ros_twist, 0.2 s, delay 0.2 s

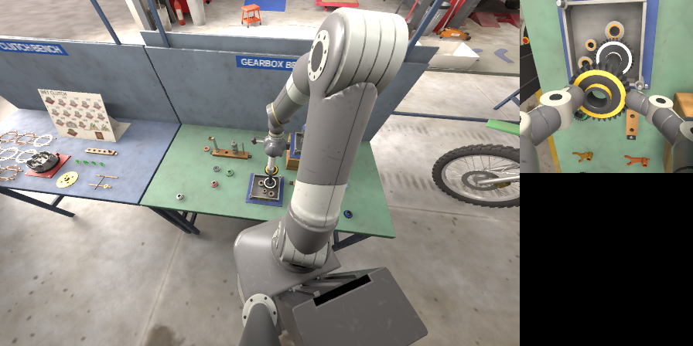R 442 -79 200, -13 9 -99, 84 -51 -16, 40, tips 0 -35 176, 30 106 172, 0 29 177, -30 95 176. Base. Head -19 58. Camera 6 134 892, 51 -17 -84, -33 -95 0

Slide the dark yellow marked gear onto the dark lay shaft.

twist: {linear: {x: 0.003, y: 0.004, z: -0.044}, angular: {x: -0.01, y: 0.05, z: 0.00}}
gripper: {position: 0.026}
thumb: {thumb_x: 0.000, thumb_y: 0.000, thumb_z: 0.000}
index: {index_x: 0.000, index_y: 0.000, index_z: 0.000}
middle: {middle_x: 0.000, middle_y: 0.000, middle_z: 0.000}
ring: {ring_x: 0.000, ring_y: 0.000, ring_z: 0.000}
cmd_vel: {linear: {x: 0.000, y: 0.000}, angular: {z: 0.00}}
head: {pan: 0.00, tilt: 0.00}
